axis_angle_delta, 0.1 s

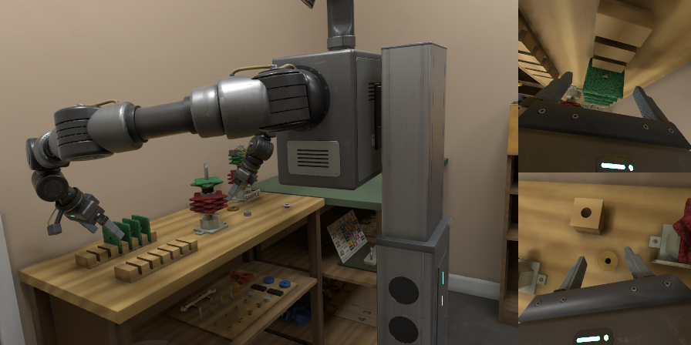R 586 -242 59, 54 19 -82, 33 -95 0, 68. L 638 267 75, -2 -62 -79, 100 -3 0, 110. Base. Camera -313 910 418, 55 -82 -19, -84 -55 -6

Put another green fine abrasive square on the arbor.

right position: 0.1 0.0 0.0
left position: 0.1 -0.6 -1.8; rotation: 0.46 -0.70 0.55 0.1
base: 0.0 0.0 0.0
